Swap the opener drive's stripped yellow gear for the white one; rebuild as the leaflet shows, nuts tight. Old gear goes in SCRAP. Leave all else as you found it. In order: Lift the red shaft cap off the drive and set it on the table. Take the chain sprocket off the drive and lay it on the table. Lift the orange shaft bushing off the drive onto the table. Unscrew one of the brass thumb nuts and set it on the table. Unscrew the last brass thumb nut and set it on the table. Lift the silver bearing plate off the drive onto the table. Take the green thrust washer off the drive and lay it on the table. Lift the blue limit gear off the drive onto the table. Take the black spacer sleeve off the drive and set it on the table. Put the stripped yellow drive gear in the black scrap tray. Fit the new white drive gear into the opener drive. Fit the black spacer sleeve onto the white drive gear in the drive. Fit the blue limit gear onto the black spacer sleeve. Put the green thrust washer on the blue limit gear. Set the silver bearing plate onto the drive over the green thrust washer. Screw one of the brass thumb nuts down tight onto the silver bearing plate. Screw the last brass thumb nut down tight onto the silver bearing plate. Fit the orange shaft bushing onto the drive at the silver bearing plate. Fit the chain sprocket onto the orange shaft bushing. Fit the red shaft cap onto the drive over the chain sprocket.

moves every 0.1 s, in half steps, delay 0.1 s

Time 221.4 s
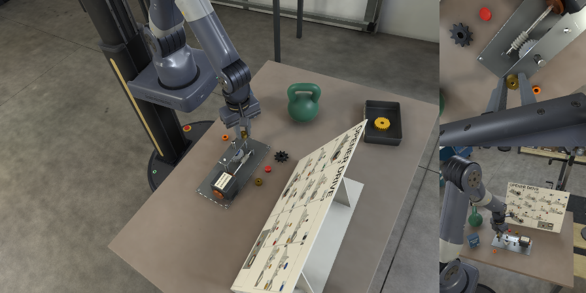C550 R485681415500600500409500459022e457552452

R498500500500594500500
R498500502500610500500
R500500500500612498500
R500500500500612498500
R500500500498614498500
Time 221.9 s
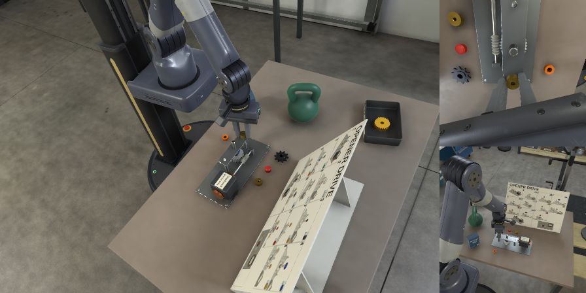C550 R484681415499600500409499542022e457552452

R500500500498612498500
R500500500498614498500
R500500500498612498500
R500500500498612498500
R500500500498612498500
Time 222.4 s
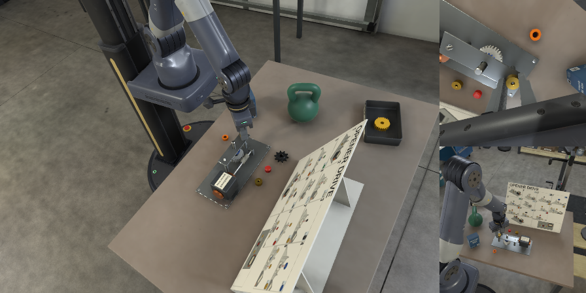C550 R484681415499600501491499600022e457552452

R500500500498612500500
R500500498498612500500
R500500498498612500500
R500500498498612500500
R500500498498612500500
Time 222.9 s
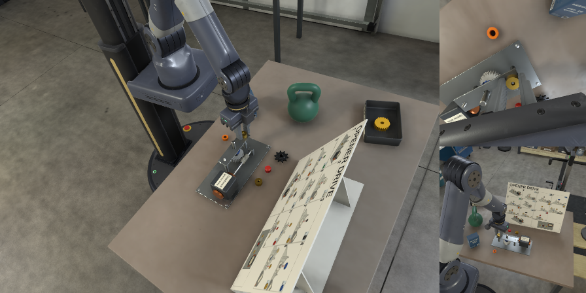C550 R484681415500600501582500558022e457552452

R500500498498610500500
R500500498498612500500
R500500498498612500500
R498500498498612500500
R498500498498614500500
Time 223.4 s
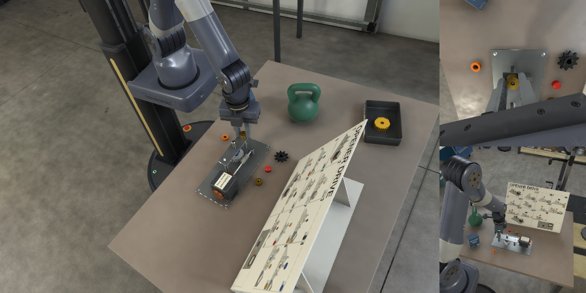C550 R485681415500600501591500459022e457552452

R498500498498612500500
R498500498498614500500
R498500498498612500500
R498500498498612500500
R498500500500612500500
